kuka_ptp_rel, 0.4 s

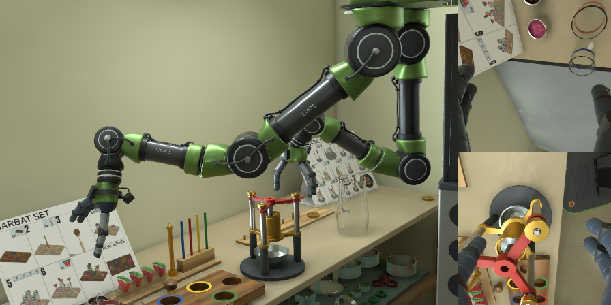R joints -30 -9 134 -26 -93 -146, 396 -92 259, 0 1 -100, -98 22 0, 112, tips 0 -65 146, 12 64 146, -12 64 147. L joints 20 45 58 -27 -101 -46, 728 506 275, 47 14 -87, -80 49 -35, 126, tips 0 75 145, 12 -74 147, -12 -74 147. Torso joints 752. Base. Camera -213 1584 744, 44 -88 -20, -90 -43 -5

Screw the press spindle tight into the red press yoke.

R: PTP_REL {A1 12.45, A2 2.59, A3 0.49, A4 -2.73, A5 -4.41, A6 2.07}
R: GRIP(112.8)
L: PTP_REL {A1 -0.03, A2 -0.03, A3 0.08, A4 -0.02, A5 -0.05, A6 0.00}
